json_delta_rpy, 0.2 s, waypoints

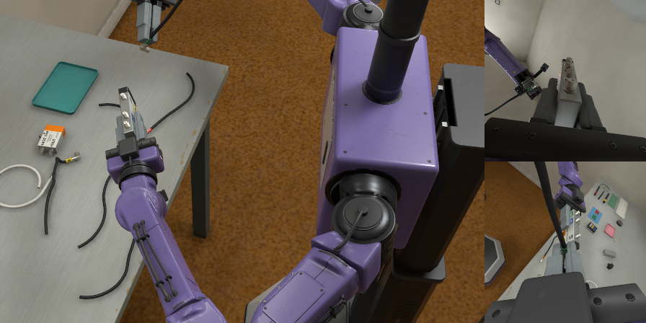R 494 -132 1205, -9 87 -48, 74 38 56, 8. L 506 11 1109, 31 -95 0, 92 30 -24, 24. Camera 231 833 2049, 4 -63 -78, -99 -11 4

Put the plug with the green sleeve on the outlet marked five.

{"right": {"position": {"x": -6.3, "y": 47.8, "z": 6.1}, "rotation": {"roll": 9.7, "pitch": -25.8, "yaw": 6.9}, "grip": 0.00}, "left": {"position": {"x": -0.2, "y": -8.1, "z": -0.1}, "rotation": {"roll": 4.0, "pitch": -11.7, "yaw": -0.4}, "grip": 0.00}}
